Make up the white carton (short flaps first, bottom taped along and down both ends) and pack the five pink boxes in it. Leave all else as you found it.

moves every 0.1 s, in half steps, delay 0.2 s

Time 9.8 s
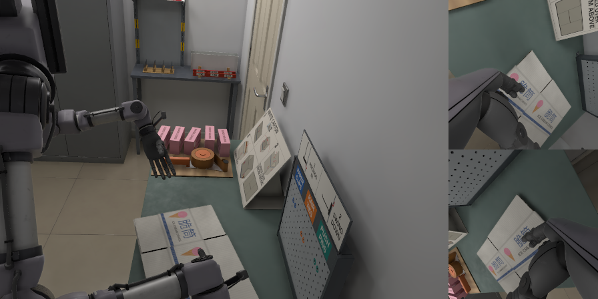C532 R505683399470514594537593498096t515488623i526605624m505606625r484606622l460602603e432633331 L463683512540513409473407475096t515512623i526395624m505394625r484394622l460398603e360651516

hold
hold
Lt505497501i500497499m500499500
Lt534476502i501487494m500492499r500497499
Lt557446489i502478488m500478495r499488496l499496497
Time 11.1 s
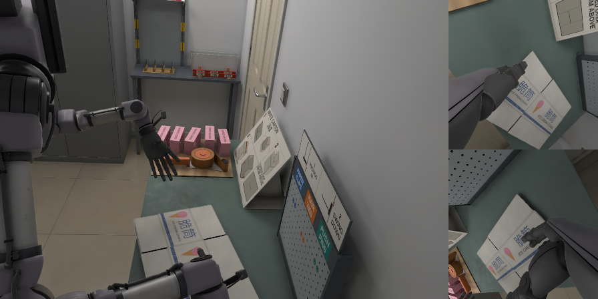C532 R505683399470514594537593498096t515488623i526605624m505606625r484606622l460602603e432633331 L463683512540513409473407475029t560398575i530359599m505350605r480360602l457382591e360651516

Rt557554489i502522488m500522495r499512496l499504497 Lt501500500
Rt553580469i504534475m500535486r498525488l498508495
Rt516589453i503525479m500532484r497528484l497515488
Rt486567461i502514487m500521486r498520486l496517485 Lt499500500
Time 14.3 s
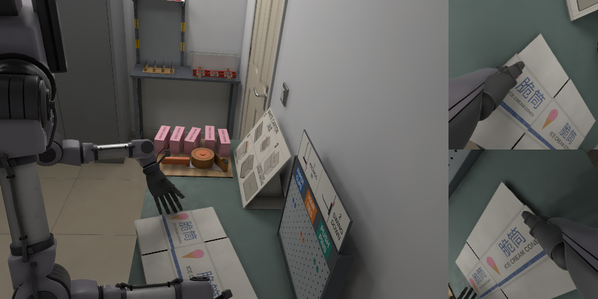C532 R501711405471518594539592495032t556604574i530643597m505659595r479648593l456620588e428646350 L471712489542525413475411463035t556396574i530357597m505335585r479345583l456380588e374655482

R483470521m500492513r501491513 L495528460m500514524
R489460519m500488520r502485521 L489528476m500517529r502518530
R491458518m500485523r502483524 L486528483m500520533r503521533
R490454517m500484525r502481525 L485528488m500521533r503523534
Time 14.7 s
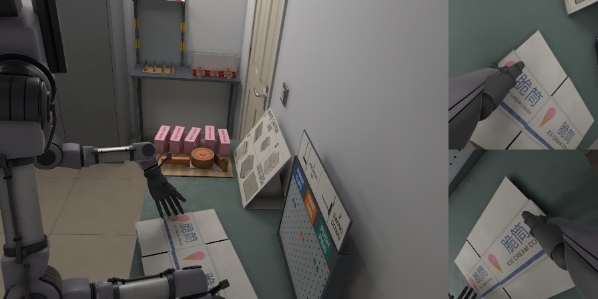C532 R499708407472522593540591490037t556604574i530643597m505667580r478657579l456620588e425647349 L473711484543524413475410464037t556396574i530357597m505331574r478340571l456380588e376655478

R490452517m500483525r502480525 L483528492m500524533r503524532
R490448517m500481525 L482526495m500523530r503524529
R490458517m500482523r502480522 L484524491m500523527r503524526
R487478516m500481522r502481520 L488522482m500523524r503523523
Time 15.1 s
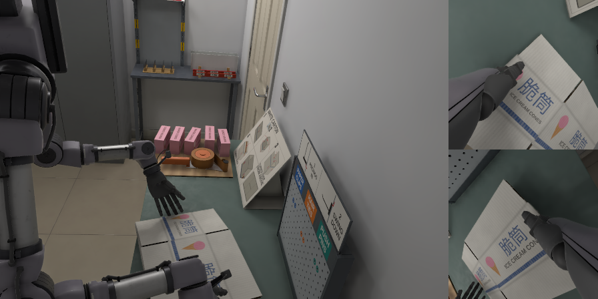C532 R500698406472522593540591490034t556604574i530643597m505663589r479651588l456620588e424644344 L471712488542524412475411463034t556396574i530357597m505338589r479348587l456380588e374655481

Rm500482519r502484516 Lm500525523r503523520
Rm500481519r502484515 Lm500525521r503524519
Rm500479519r502485514 Lm500524520
Rm500479519 Lr502519515
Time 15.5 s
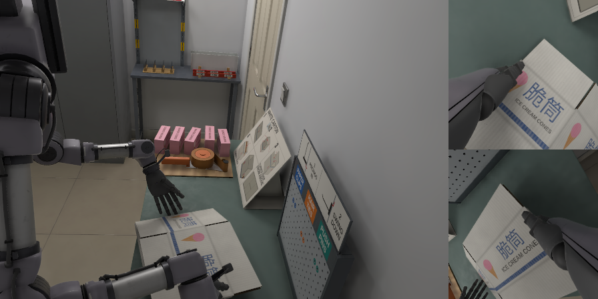C532 R500693406472522593541591491031t556604574i530643597m505656598r480644598l456620588e424642340 L470713491541526412474411462029t556396574i530357597m505347602r480358600l456380588e373656485

Lr502517514
Rm500480518 Lm500521517r502516513
Rr501489510 Lr502516513
Rm500480517 Lm500520516
R475498538514500510500m500481517r501490509 Lm500519516r502515512
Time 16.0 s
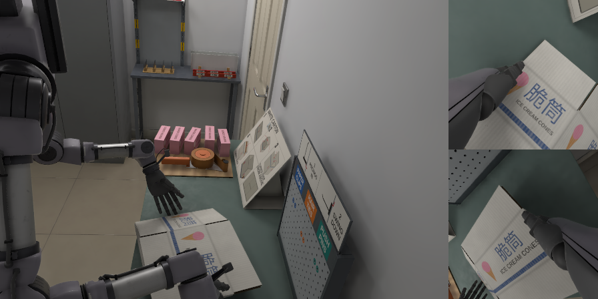C532 R500693406472523593541591490030t556604574i530643597m505653602r480641601l456620588e424641340 L470713492541526412474411462028t556396574i530357597m505349604r480360602l456380588e373656485

R468490560503504505500r501491508 Ll500501500
R462484579497506502500r501492508l500499500 L496510459m500519516r502514512
R460480587497506502500m500481517r501492508 Lm500518515r501513511
R460480590497506502500m500480518r501491509 L496510462l499496495
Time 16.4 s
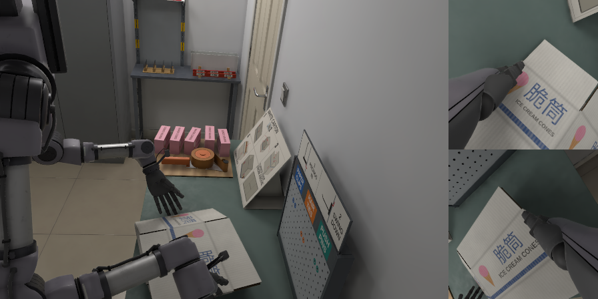C532 R500692409475530592543588482030t556604574i530643597m505653602r480642600l456620588e421644343 L470713492541526412474411462028t556396574i530357597m505348604r480359602l456380588e373656485

R461480592497508502500m500479519r501490510l499504495 L494510463m500517515r501513511
R458476591507504507500r501490510 L492510467l499496495
R457472587523496513500m500478519l499504495 L493510471r501512510
R464484568530494516500r501489511 L493510471m500516514
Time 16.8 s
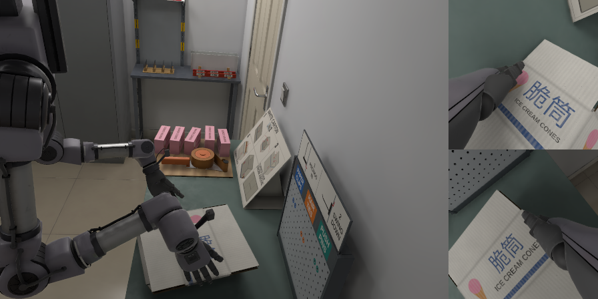C532 R495684424488552584548578459030t556604574i530643597m505655600r480646596l457619590e410654369 L470713492541525412474411463028t556396574i530357597m505348604r480358601l456380589e373656485

Rr501488511 Lm500515513r501511509
R480524523524496515500m500479518 L492510467m500514512r501509508
Rm500484512r500498502 Lm500513511r501507506
Rm500496503r499508493 Lm500503502r499493494
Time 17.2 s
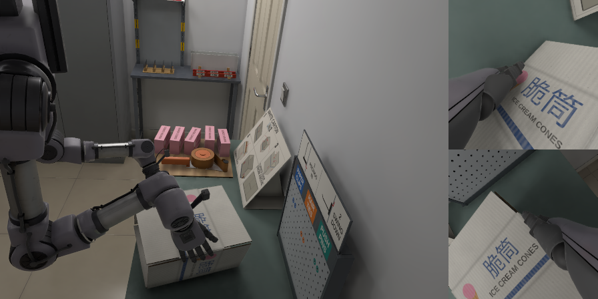C532 R491680433485549586546580463024t556604574i530643597m505642613r481637605l456620589e407656387 L469714490540521411474409467024t556396574i530357597m505356612r481366608l456380589e372656487

Rm500501499r499509492 Lm500499500r499488489
Rm500504497r499506494 Lm500500499r499488489
Rm500506496r500503497 Lm500497498r499488488
Rm500507496 Lm500498498
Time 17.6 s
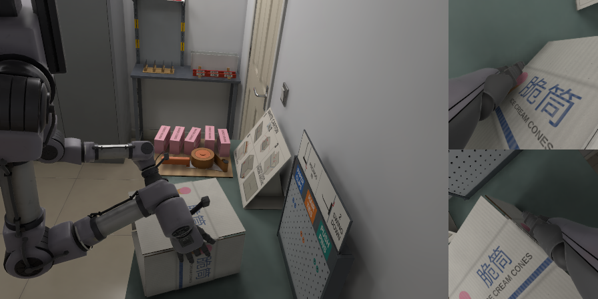C532 R490681434483542589544584469021t556604574i530643597m505636617r480642601l456620589e407656382 L469714488540515410473407473023t556396574i530357597m505358613r481366608l456380589e373656488

Rm500506495 Lm500498498r499488487
Rm500503497 Lm500496496r499487486
Rm500503496 Lm500496496
Rm500504497 Lm500495496r498487485
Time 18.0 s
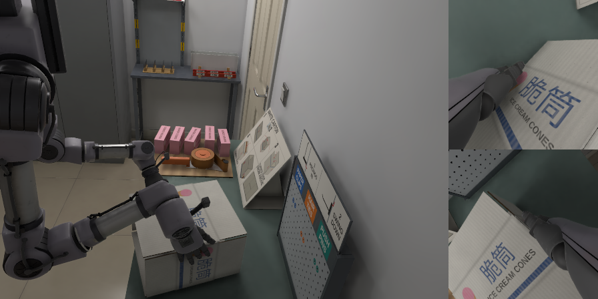C532 R490680434482541589544585470026t556604574i530643597m505645610r480645598l456620589e407655381 L469713488540514409474407475025t556396574i530357597m505356611r481363606l456380589e373656488

Rm500502498 Lm500495495r498486483
Rm500501499 Lm500493493r498485480
R499500503m500501498 Lm500492491r498483477
R495494513507498503500 L494508509496502498500m500491490r498485480
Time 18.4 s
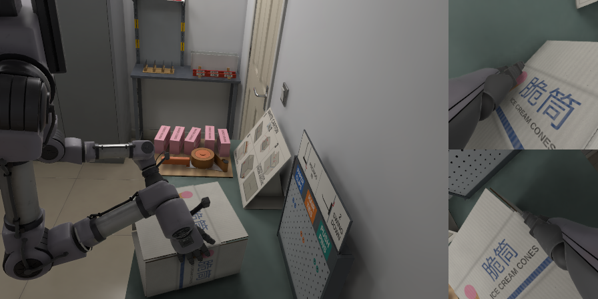C532 R490680434482541590544585470028t556604574i530643597m505651605r480645598l456620588e407655381 L469713488540513409474407475025t556396574i530357597m505354610r481362605l456380588e373656488

R485480534516494506500m500501499 L488506522488506493500m500490490r498485479
R477474552528490510500l499502497 L485506534478510488500m500491490
R476482557535486513500m500500501 L481504544468514485500m500491490
R479498548542484515500 L480506545463516484500m500492491r498486480
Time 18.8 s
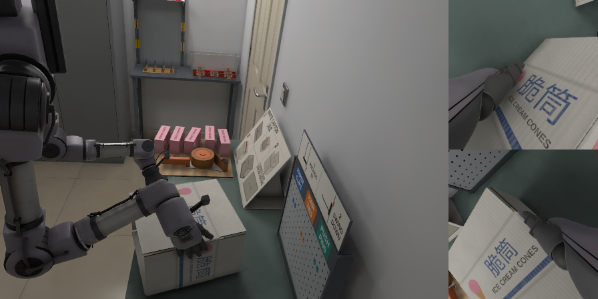C532 R488677438479534592542588478030t556604574i530643597m505654601r480645597l456620588e407656383 L468712489538506408471406482027t556396574i530357597m505352607r480359601l456380588e373656492

R486518529544482516500 L484508540464516486500m500492490
R490528514540484516500m500498502 L488510532469514490500m500493490r498487482
R497528507529490511500m500497503 L491510523478510493500m500493491r498486480
R497524507520492508500m500498502 L492512517486508493500m500493490
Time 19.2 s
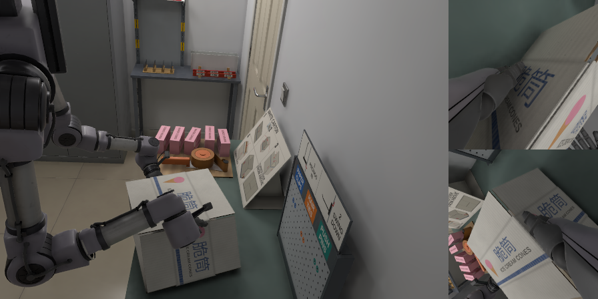C532 R484677447465503594533594509031t556604574i530643597m505655600r480645598l456620588e410655377 L465711497527477407460409511029t556396574i530356596m505347603r480357597l456380588e380654509

R496522508517494508500 L493512514489506495500m500495492r499487482
R499514503513496505500m500496504 L496510508495504496500i500503503r499488483
R503500491509496503500 L497506499503500501500m500495493r499489483
R507488481m500496504 L499504491511498502500m500497497r499489483
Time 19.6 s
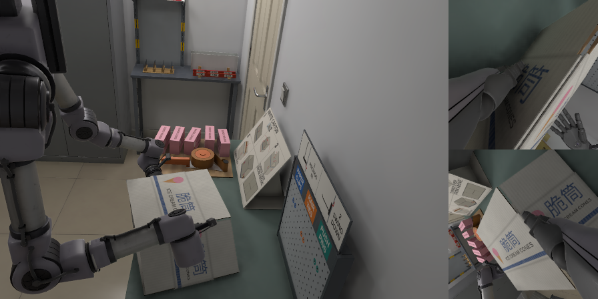C532 R483681448461487591527593525030t556604574i530643597m505655600r480645598l456620588e415655373 L464711501521464409457413524030t556396574i531355595m505346600r480356598l456380588e391651516

R508484476500500500500 L499504488514496503500m500497497
R511482466 L499502488515496504500i500502502m500498497r499488482
R521480445 L501500487513496505500m500496495
R528482423m500501499 L501500487512496504500i500502502
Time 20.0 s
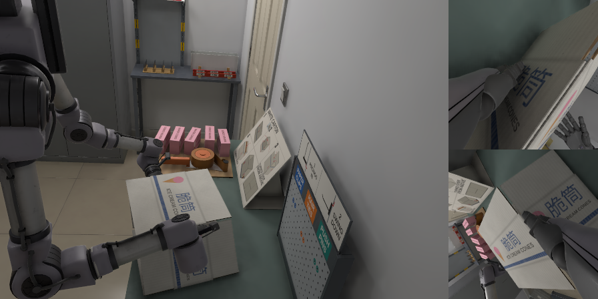C532 R484679445460484590526593527028t556604574i530643597m505651604r480645598l456620588e417654368 L465711499524470408458411519030t556396574i530356596m505346600r480356597l456380588e387652514

R531494417 L500502490i500502503
R527510422503500498500m500502498 L498500494506498498500i500502503m500497496r499489483
R519522432512502492500m500502498 L492496498505498489500i500499500r499490485l500501500
R506534441520502484500 L482488502506496477500i500499498
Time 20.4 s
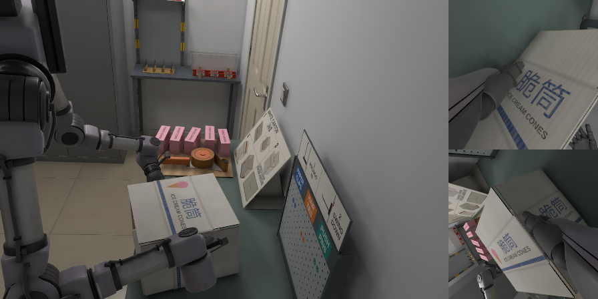C532 R490676429460484590526593528029t556604574i530643597m505651604r480645598l456620588e424648352 L465710496526476406460409512030t556396574i530358598m505344598r480353594l456380588e382654510

R493542454531502474500 L471476510509494463500m500504505r499493488
R484546465539504469500 L465468512510492454500i500498498m500505507l499496495
R480548467541506465500 L465466509509492453500i500498497r500503505
R479550473539508461500 L467474501511494452500r501507512
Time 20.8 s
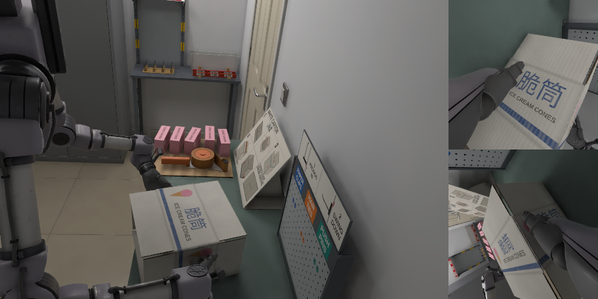C532 R491683417458474587539581543029t556604574i530643597m505653602r480645598l456620588e427643344 L461706497524476406443418506030t556396574i530359600m505344598r479344581l457383591e374654510

R475552481534510460500 L468484492514494452500r501508513
R471554486530512463500 L471492489515492454500r501506509
R472550487527512465500 L472496487512494458500r501505507
R476544490525512469500 L475498488511494463500
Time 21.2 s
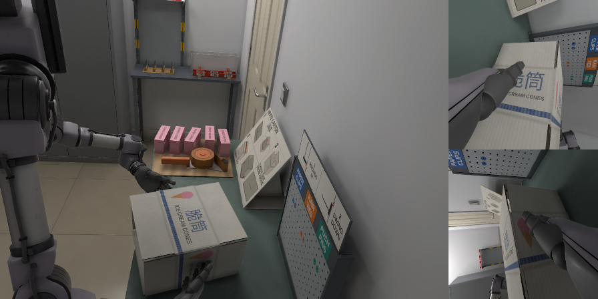C532 R486693412455463581562553558029t556604574i530643597m505653602r480645598l456620588e429646349 L454701496521476405418443496028t556396574i530359600m505347602r479351592l456380588e364653511

R484530494517508479500 L486496493509496474500
R492512498506502491500 L493500497
hold
hold
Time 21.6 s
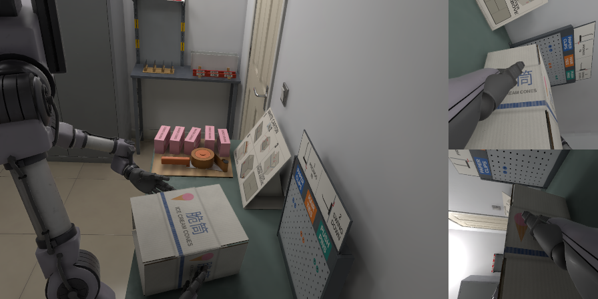C532 R481701410454459579574531559030t556604574i530643597m505653602r480645598l456620588e439648360 L450700494519479404407464489028t556396574i530359600m505347602r480355598l456380588e360652511

R493502504501500502500 L503500483
R488504511 L508500468503502501500
R485504513503502501500 L508502461
R483504514504502502500 L509500463504502502500
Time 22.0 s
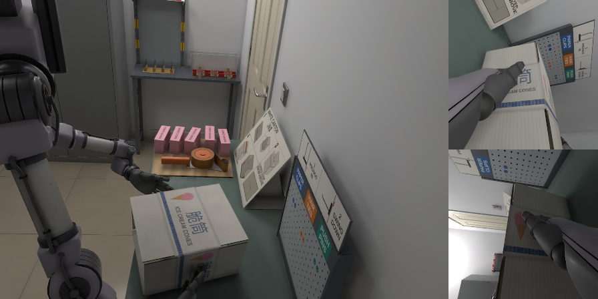C532 R481701410454459579574530560030t556604574i530643597m505653602r480645598l456620588e440648361 L450700493519479404407464489028t556396574i530359600m505347602r480355598l456380588e360653510

R483504514504500502500 L507500464504502502500
R482502517 L508500461r500501501
R485496520497496502500m500498503 L504498471493504497500
R486486522492492503500m500495506 L502492484483508497500m500504505r501504505
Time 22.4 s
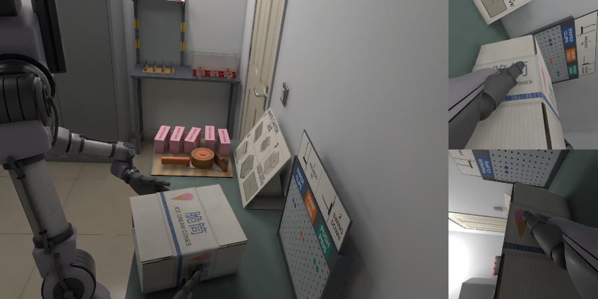C532 R478702412456458580577529557031t556604574i530643597m505656598r480646596l456620588e437649361 L452700485520484403408463487029t556396574i530359600m505344599r480352594l456380588e358653504

R488470522493490504500m500494508r500497503 L502478492480510499500m500505506
R495458518497488509500m500492510r501495505 L504462492481510503500
R497448517497488514500m500491512 L507450493482510505500r501507508
R500442522497490517500r501495506 L509444499481510508500r501508509
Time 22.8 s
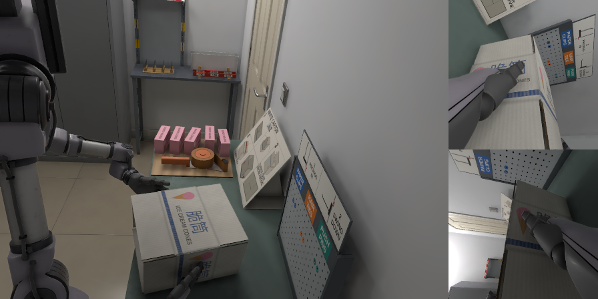C532 R477699414458465584578533553033t556604574i530643597m505660594r479649592l456620588e426649355 L452698485522480404408463487031t556396574i530359600m505341595r479350590l456380588e357653502

R505430535496490522500m500489514 L512436511480508516500m500507509r501510512
R510420547492488532500m500488514 L517426522475508524500m500508510r501511513
R514420553491488537500m500487515r501495507 L523424530471508529500m500509511r501511513
R518422558491490540500m500486515r501494508 L527426533469508533500m500510512r501511513
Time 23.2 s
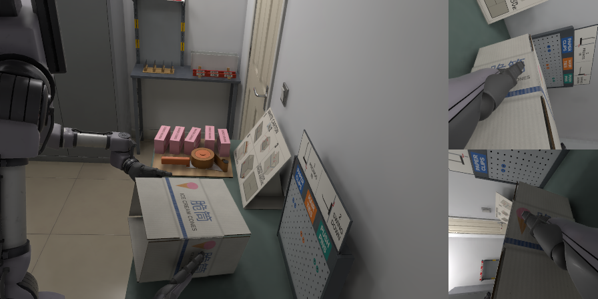C532 R479686417462467587573547550032t556604574i530643597m505659595r479649592l456620588e416645345 L454686488526475407413451489031t556396574i530359600m505341595r479351591l456380588e351652504

R521424563490490543500m500486515r501493508l500499500 L528428534469506536500m500511513r501511513
R523426566490488546500m500486515r501491510 L532430536467504537500m500512513r501511513
R527434571491488547500r501491510l500499500 L534440540465504538500m500513513r501511512
R530446574492488549500m500486515r501492509l499504495 L538450542464504539500m500513513
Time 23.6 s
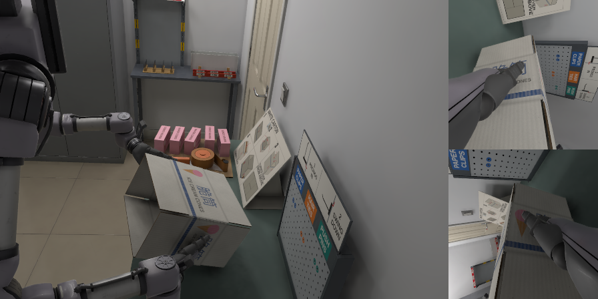C532 R485672427470471591556572541031t556604574i530643597m505657598r480647594l456619589e413642339 L459672498536470412430428496029t556396574i530359600m505344599r480353594l456380588e348648513

R530458574492488549500m500486515r501491509 L537458540463502537500r501511511
R532462575491490552500m500485516r501491510 L540464541463500537500m500511511
R533474577494490552500m500484516r501491510 L540476541464498539500
R534486579496490551500r501491510 L542488541462496540500
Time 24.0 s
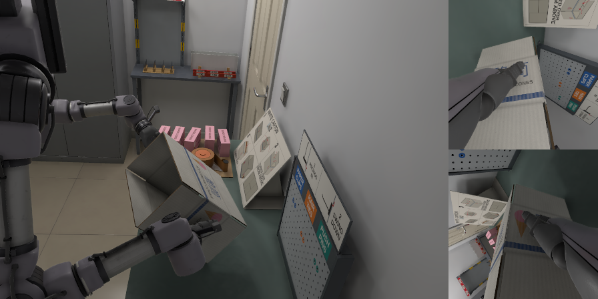C532 R492664437476477594533590530031t556604574i530643597m505656599r480646595l456619589e418648350 L466664509547470417453412505028t556396574i530359600m505347602r480356598l456380588e351645526

R534498576496490551500 L542498537464496539500l500501500
R532508572497492553500m500485515 L542508534464494539500m500509509r501508507
R532522565499496552500m500485514r501491509 L544520526466494540500r501507507
R531536556499498552500m500485514 L543534517466494540500m500508508l499496495
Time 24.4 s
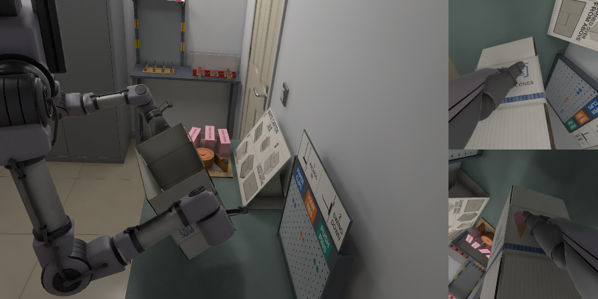C532 R500662449479485597499599515030t556604574i530643597m505654601r480645597l456620588e431653372 L473662521560475424483403518027t556396574i530359600m505348604r480357599l456380588e361643534

R524542546502502542500 L538540506470494530500m500507507r501507507
R514542539507504532500 L531542499475494520500r501506506
R504542531508504523500r501493507 L520542491478494510500m500507507
R501536526511506517500 L516536484481494503500
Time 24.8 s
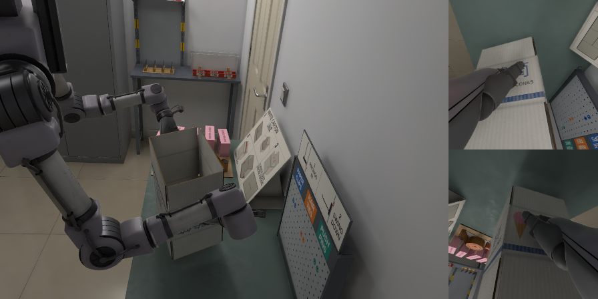C532 R508672457480490598466594503029t556604574i530643597m505653602r480644599l456620588e444651386 L481671530569487429514406531027t556396574i530359600m505348603r480357599l456381589e375645534

R498518523 L512520482m500507507r501506506
R495504521 Lm500507507r501506506
Rr501494506 L510498483r501506506
hold
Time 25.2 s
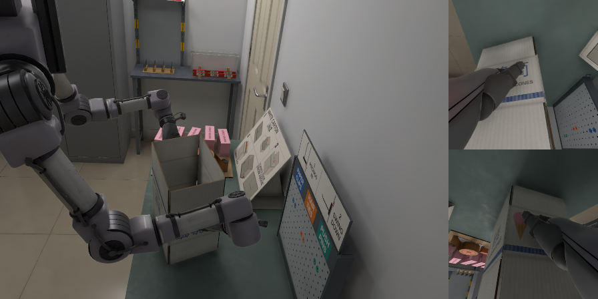C532 R509678458480491598460592500029t556604574i530643597m505653602r480644599l456620588e449649390 L482678530569490429520408533028t556396574i530359600m505347603r480356598l456380588e381646532

R495494518 L508496487m500506507
R504494495 L501496509
R514494471m500487512r501495505 L494494533
R521496452m500490509r500499501 L486496551m500506506r500504504
R520498443m500501500r499505495 L480498557m500499499r500499500
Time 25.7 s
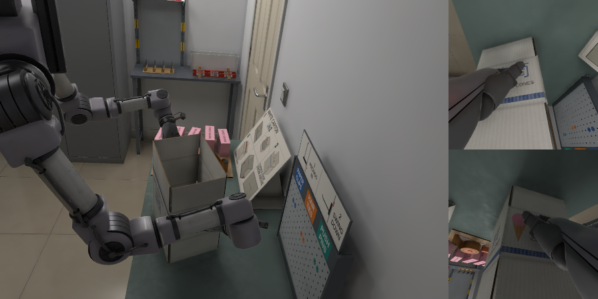C532 R510678457480489597459591502028t556604574i530643597m505650606r480641602l456620588e449649389 L481678532569488429520408534027t556396574i530359600m505348604r480358600l456380588e381645533

R513498462m500508493r499506494 L486498536m500496495r499495495
Rm500509492 L495498513m500494494r499495495
Rm500507493 Lm500496495r500496496
Rm500506493 Lm500497497r500498498
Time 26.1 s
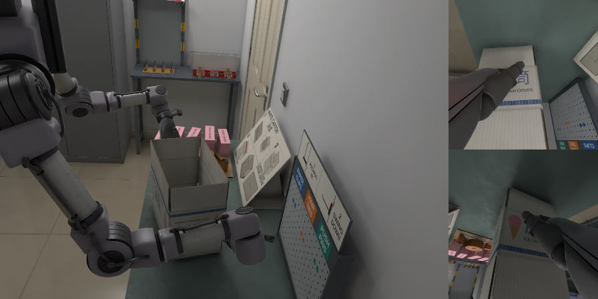C532 R514677448483484597458590507026t556604574i530643597m505646610r480644599l456620588e451648380 L478677541571484432517410539026t556396574i530359600m505350606r480358601l456380588e380641539

B499501500
B494502499
Rm500501499 B483505499
Lm500500499 B470509498
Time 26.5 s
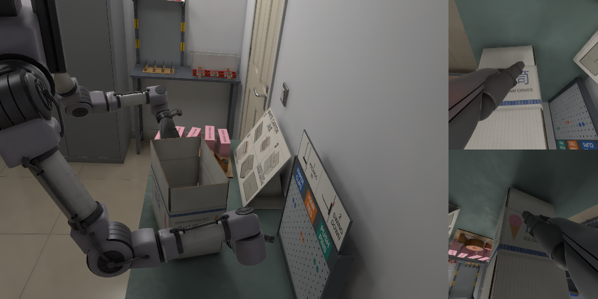C532 R514677448484484597458590508029t556604574i530643597m505652603r480644598l456620588e451648380 L478677542571483432517410539028t556396574i530359600m505346602r480355598l456380588e380641540

B459512497
R496502501500500500500 Lm500500499 B450514496
Lm500500501 B443517496
Lm500500501 B438518495
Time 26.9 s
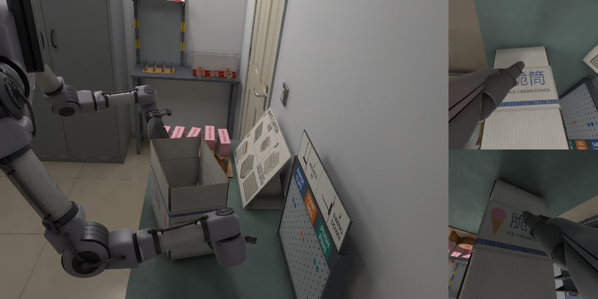C532 R502677446484484597458590508030t556604574i530643597m505654602r480644598l456620588e439648379 L467677540571483431517410539028t556396574i530359600m505347602r480355598l456380588e369641539

B438518495
B439518495
B445516496
B450515496
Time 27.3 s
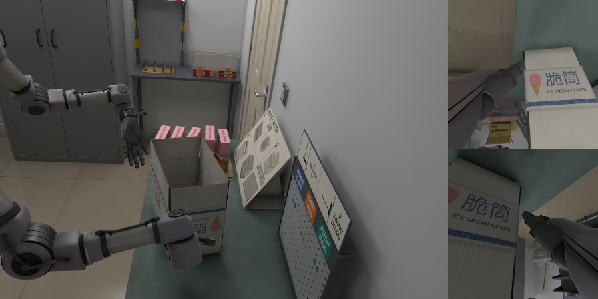C532 R472677442486484598458590508030t556604574i530643597m505654602r480644598l456620588e412648376 L439677537570484430518410539028t556396574i530359600m505346602r480355598l456380588e344641537

B458512497
B469509498
B482505499
hold
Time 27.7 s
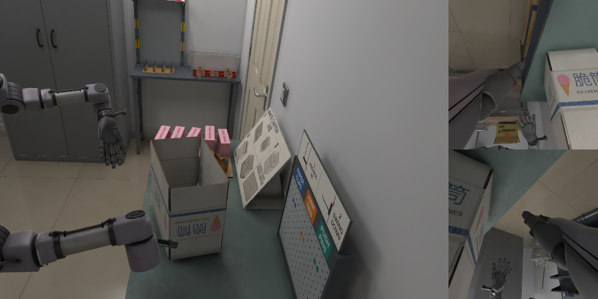C532 R450677440487484598458590509030t556604574i530643597m505654602r480644598l456620588e389648374 L418677535569484430518410539028t556396574i530359600m505347602r480355598l456380588e322641536

hold
R544468509498498479500 L549466494518508483500 B500500500
R583438519497494456500 L593436488535514469500
R608420521496492447500 L620420484541518465500
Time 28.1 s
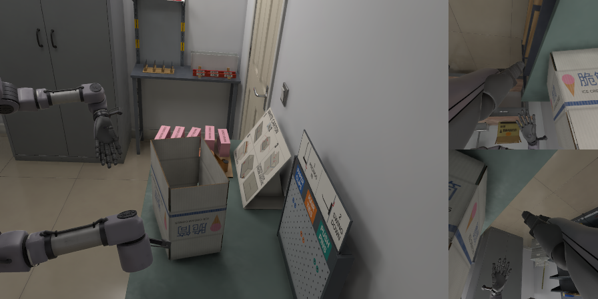C532 R449677439487484598459591509030t556604574i530643597m505654602r480644598l456620588e384648374 L417677534569484429517409538028t556396574i530359600m505347602r480355598l456380588e318641535

R605422516496492447500 L617422481543522466500
R601424514494492448500 L616424479542524469500
R603424513491492448500 L616424479540524470500
R605422513491492448500 L618422478541526472500
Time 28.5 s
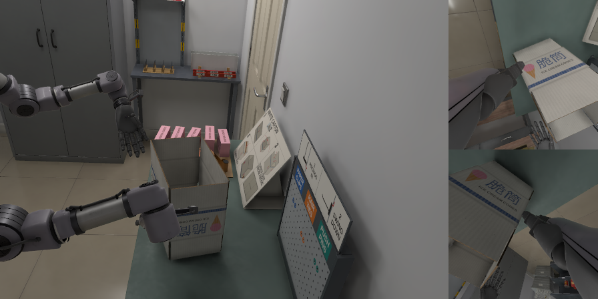C532 R467663443478493597491599505030t556604574i530643597m505654602r480644598l456620588e397640380 L437662531555490417498401511028t556396574i530359600m505347602r480355598l456380588e337640531

R593430512493492454500 L606430479539524476500
R556456508495496472500 L565456485526516485500
R519484504 L523484494
hold
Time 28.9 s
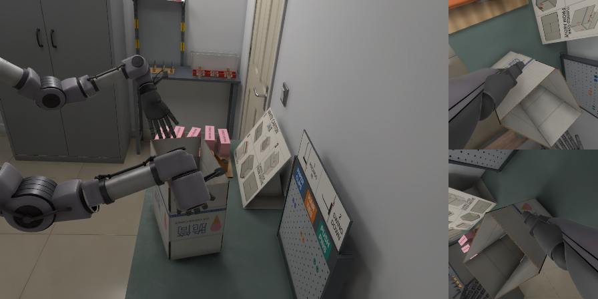C532 R490646445471509595531595501030t556604574i530643597m505654602r480644598l456620588e412627388 L463645525536508407475405482028t556396574i530359600m505347603r480355598l456380588e364628523

hold
R503498501500500500500
R500500500 L500500500
R497500517497498499500 L502500492503496501500
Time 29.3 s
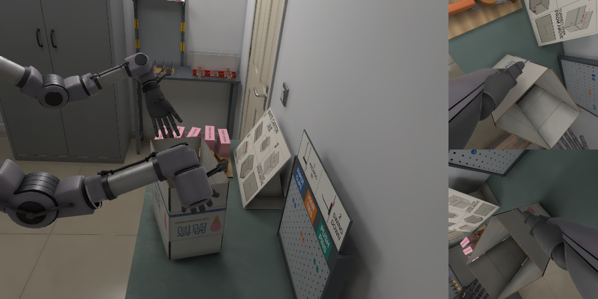C532 R491645446471510595533595500030t556604574i530643597m505654602r480644598l456620588e413625389 L464645525536510407474406480028t556396574i530359600m505347603r480355598l456380588e368625522

R495500547494496499500 L508498476506492501500
R490496567 L514496457503494501500
R482492570503496501500 L521492442494498499500
R477496569508496502500 L525498433492502498500
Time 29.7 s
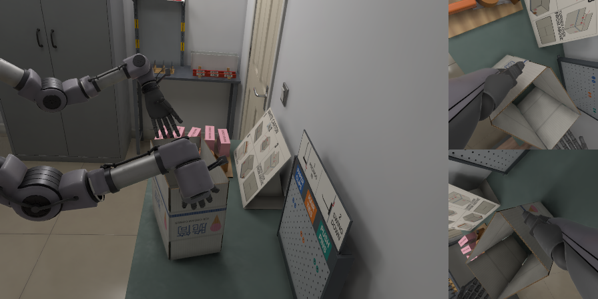C532 R490645452469512594533594498030t556604574i530643597m505654602r480644598l456620588e414623393 L465645522539512409475406477028t556396574i530359600m505347603r480355598l456380588e367627520

R476506564507498503500 L525508433493502497500
R475524563 L524522436m500503503r500500499
R474540561500500500500 L523538438500500500500m500503503
R476554555497502499500m500496505 L520552443504500502500m500504504r500502502
